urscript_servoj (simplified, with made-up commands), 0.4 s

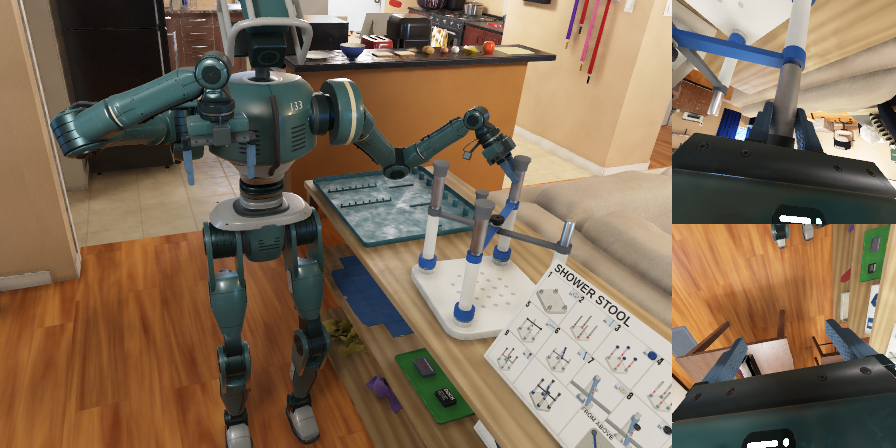R joints 106 44 -70 109 -68 115 -108, 377 -177 478, 0 0 -100, 0 100 0, 110. L joints -22 41 72 110 48 -87 -2, 266 686 320, 58 41 -70, -58 81 0, 31. Torso joints 489. Base. Camera 1370 -335 909, -81 34 -48, 36 93 4
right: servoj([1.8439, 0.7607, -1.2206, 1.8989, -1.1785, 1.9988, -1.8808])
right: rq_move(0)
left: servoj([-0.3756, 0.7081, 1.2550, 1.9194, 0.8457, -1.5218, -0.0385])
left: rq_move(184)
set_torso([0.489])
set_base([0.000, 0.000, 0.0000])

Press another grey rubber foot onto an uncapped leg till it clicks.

right: servoj([1.8430, 0.7613, -1.2208, 1.9002, -1.1792, 1.9980, -1.8809])
left: servoj([-0.3728, 0.7069, 1.2567, 1.9142, 0.8513, -1.5210, -0.0394])
left: rq_move(131)
